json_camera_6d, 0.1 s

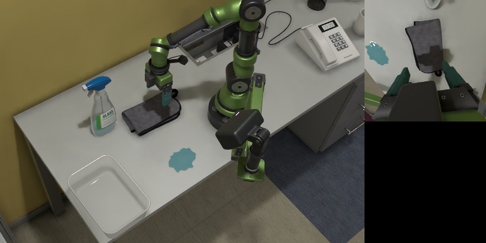R -83 -99 1637, -6 59 81, -58 -68 45, 86. Camera 1404, 6 -59 -81
{"arm": {"position": [-0.083, -0.099, 1.637], "rotation": [-0.814, 0.439, -0.379, -0.577, -0.679, 0.453], "gripper": 0.086}}

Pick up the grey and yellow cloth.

{"arm": {"position": [-0.087, -0.092, 1.647], "rotation": [-0.815, 0.439, -0.379, -0.577, -0.680, 0.453], "gripper": 0.086}}
